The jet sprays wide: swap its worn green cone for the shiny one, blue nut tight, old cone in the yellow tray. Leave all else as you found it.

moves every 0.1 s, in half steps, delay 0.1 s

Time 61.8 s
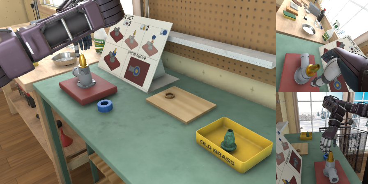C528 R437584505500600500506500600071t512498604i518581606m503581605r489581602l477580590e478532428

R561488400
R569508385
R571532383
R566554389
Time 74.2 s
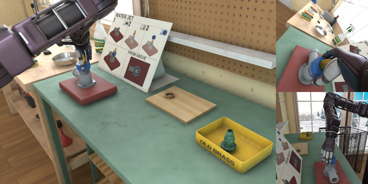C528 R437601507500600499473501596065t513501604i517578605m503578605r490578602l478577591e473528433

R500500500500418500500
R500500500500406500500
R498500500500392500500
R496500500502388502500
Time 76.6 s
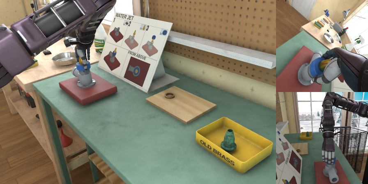C528 R436601507500600500457500590052t513507604i518571605m503572605r489566602l477567592e470524434

R500500498498542500500t502534492m500489498
R500500498498540500500t502532493i499481498
R500500500500540500500t502530494i499482498e527526493
R500500500500540500500t502527495i499484498m501489498e533536493
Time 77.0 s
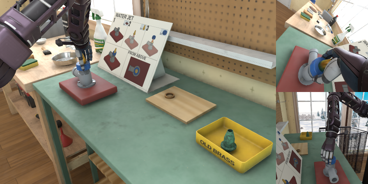C528 R436601507500600500484500599052t513508604i518572605m503572605r489566602l477567592e461514437

R500500500500554500500t501524496i499486499m501491499r501498500e532546499
R500500500500586500500t500522497i499487499r501499500e515552515
R500500500500614500500t500520497i499488499m500492499
R498500500500628500500t500519498
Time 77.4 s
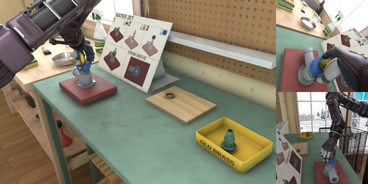C528 R437601507500600500522500597052t514507604i518572605m504572605r490566602l477567592e466522437

R498500498500632500500
R498500498500632498500t500523497i498487499e398498562
R500500498500628498500t500527496i499485499m500492499e387492557
R500500496498622498500t501533493i499482498m500490498r500498500e378490548
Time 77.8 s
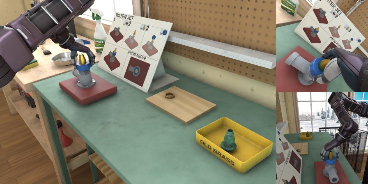C528 R437601507499600500589501546052t514506605i518571605m503571605r490565602l477567592e453526448

R498500496500598500500t500519498i499490499m500494499r500499500e397496534
R498498498500556500500t500501500i500499500m500499500r501500500
R498498498500504500500t500498500i500502500m500502500r500502500l500502500
R500500496500454500500t500496500i500504500m500504500r500504500l500504500e539492486
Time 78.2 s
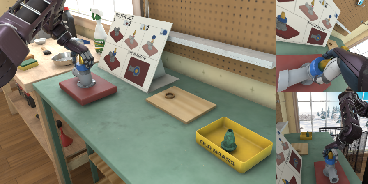C528 R437601507500600500598500483053t514506605i518572605m503572605r490566602l477567592e434524455

R500500496500414500500t500494500i500506500m500506500r500511500l500508500e579490470
R500498498502388500500t499495500m500504500r500511500l500511499
R498498498500374502500t499498500i500502500e608498449
R494498499500370502500e629534439
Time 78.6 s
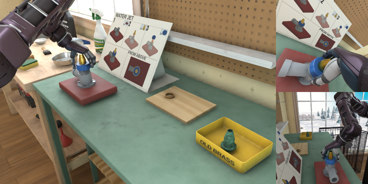C528 R437602507500600500596500529065t514500605i518578605m503577605r490575602l476576591e446522451

R496498500500368500500t499501500
R502498500502368500500
R500498498502376500500
R498500496502392502500t500501500e544504458
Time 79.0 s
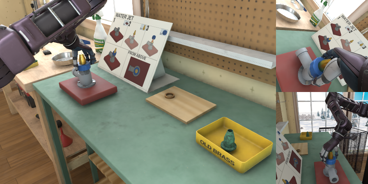C528 R437601507500600499539501592065t513500605i518578605m503578605r490578602l477578591e467527439

R498500498500406502500
R498498502500418502500
R500496504502426502500
R500498502502426502500
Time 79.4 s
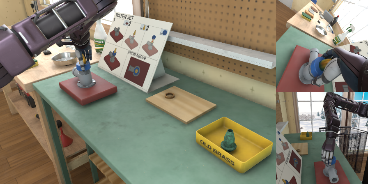C528 R437601507500600499473501596064t513501605i518578605m503578605r490578602l477578591e473528433

R500498500502420500500
R498500500500408500500
R496500500500394500500e479574534
R494500501500390500500
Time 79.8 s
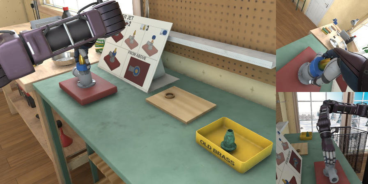C528 R437601507500600500428500570064t513501605i518578605m503578605r490578602l477578591e477543432

R496498500502396500500t500502500i499497500m500498500r500497500l500498501
R496500498502418500500t500505500i499494500m500495500r500495500l500495501e443518556
R496500498502442500500t500505500m500495500r500495500
R498498498500466498500t500505500i500495500m500495500r500495500l500495500e467492527
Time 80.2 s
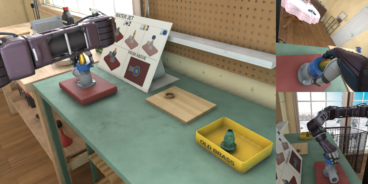C528 R437601507499600500401499510060t513503605i517575605m503576605r490575602l477575592e468551442

Rt499500500i500499500m500495500r500495500
Rt500510500i500495500m500498500r500495500l500497500
Rt501526497i500486499m500494499
Rt503540490i500479497m501490498
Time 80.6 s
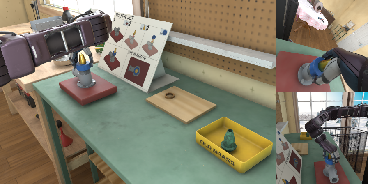C528 R437601507499600500400499495055t513505605i517573605m503572605r490569602l477570592e464550446

Rt503540489i500478497m501489498
R496500498500502500500t503540488i500475496m501486497r500498500l500498500
R496500498500530500500t503538489i499476496
R496500500500570498500t502534491i499479497m500487498
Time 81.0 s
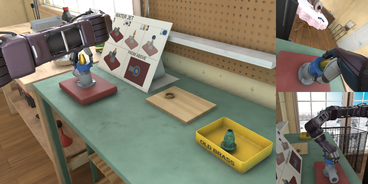C528 R437601507500600500400500496051t513509605i518573605m503572605r490567602l477569592e464550446

R496500500500602498500t502529494i499482498m500490499r500498500e566462437
R498500500502616500500t501521497i499486499m500493499
R498500500502612502500t501515498i499490499m500494499r500499500
R496500500502600502500t500511499i499492500m500495500e496398478
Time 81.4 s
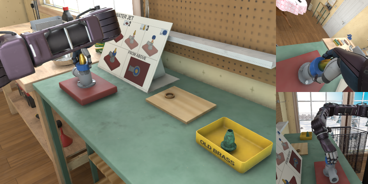C528 R437601507501600500414501552052t513508605i518573605m503572605r490566602l477567592e475544435

R496500500500580502500t500511499i499491500
R496498500500562502500t501517499i499489500m500494500r500499500
R498500500500552500500t502527496i499484499m500491499r500498500
R500500500500546500500t504538491i500479497m501488498r500496499e420418528
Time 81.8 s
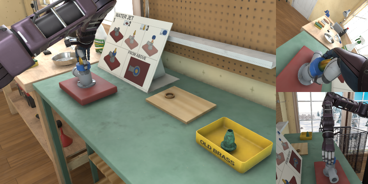C528 R436601507500600500455500590053t512506604i517572605m503572605r490566602l477567592e471525434

R498500498498542500500t504539490i500478497e449454517
R498500498498540500500l500499500
R498500500500540500500t504536491i499479497r500497500e522520496
R498500500500542500500t503532493i499481498m500489498e532534495
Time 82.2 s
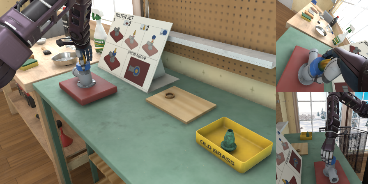C528 R437601507500600500482500598051t513508605i518572605m504571605r490565602l477567592e460514437

R498500500500548500500t502526495i499485498m500492498r500498500e532542497
R498500500500576500500t502522497i499487499m500493499r501500500e521554510
R498500500500606500500t501519498i499488499
R498500500500626500500t501517498i499489499e461538550
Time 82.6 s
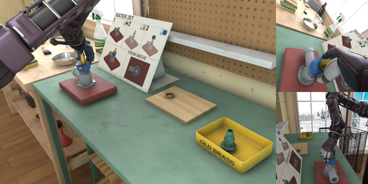C528 R437601507500600500517500599052t513507605i518572605m503572605r490564602l477566592e466522437

R496500500500632500500t500517498m500494499r500499500
R498500498500632500500t501522497i499487499m500493499e402500564
R498500498500630500500t502532493i499482498m500491498r500498500e385488559
R498500498498626498500t503535492i499481497m500490498e377488552
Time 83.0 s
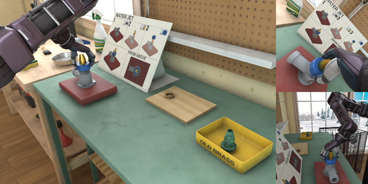C528 R437602507499600500585501552052t513506605i518572605m503571605r490565602l477566592e455526447

R498500498498610498500t501525496i499486499m500493499r500499500e385496539
R498498500500568500500t500507500i500496500m500498500r500500499e420496524
R498498500502520500500t500498500i500501500m500501500r500502500l500501500
R500500498500468500500t500496500i500503500m500503500r500504500l500504500e527492489
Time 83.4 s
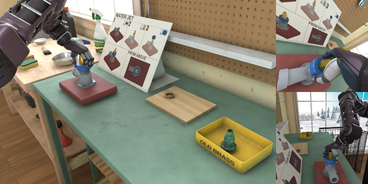C528 R437602507500600500599500484052t513507605i518572605m503572605r490565602l477566592e434525455

R500500498500426500500t501494500i500505500m500505500r500507500l500506500e572496477
R498500500500394500500t499495500i500505500m501506500r500512500l500511498e599494462
R498498498500378500500t499497500i500503500m500503500e606496451
R496498496500370502500t499500500m500501500e623518440
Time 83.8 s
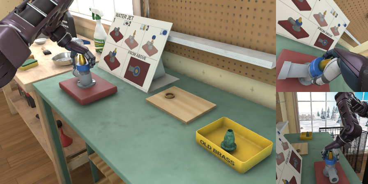C528 R437602507500600500597500523063t514501605i518577605m503577605r490572602l477574591e444524452

R496498498500368502500i500499500l500502500e622534434
R500498500502368502500
R500500498502374500500e574510438
R498500498502388500500
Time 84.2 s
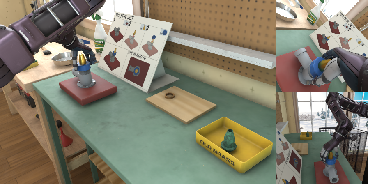C528 R437601507500600499545501589064t513501605i518578605m503578605r490578602l477580590e466527440

R496500498500400500500
R498498500500414502500
R500496502502426502500e515514488
R500498502502430502500
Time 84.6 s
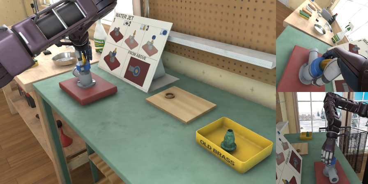C528 R436602507501600499478501597064t513501605i518577605m503578605r490578602l477579590e473528433

R498498502502428500500
R500500500500418500500
R500500500500404500500
R496500498500392500500e470570543
